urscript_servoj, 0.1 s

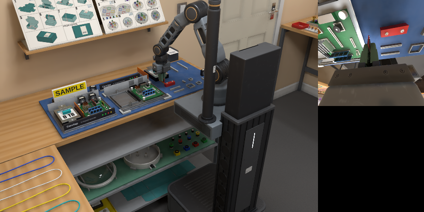R joints -17 21 122 0 37 18, 421 110 947, 0 -1 -100, -1 -100 1, 3. Torso joints 536. Base. Camera -1029 1065 1810, 72 -46 -52, -55 -83 -2
servoj([-0.2973, 0.3630, 2.1261, -0.0085, 0.6543, 0.3145])
rq_move(246)
set_torso([0.536])
set_base([0.000, 0.000, 0.0000])

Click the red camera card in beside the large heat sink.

servoj([-0.4049, 0.4253, 2.0115, -0.0005, 0.7048, 0.4164])
rq_move(255)
set_base([0.000, 0.000, -0.0001])
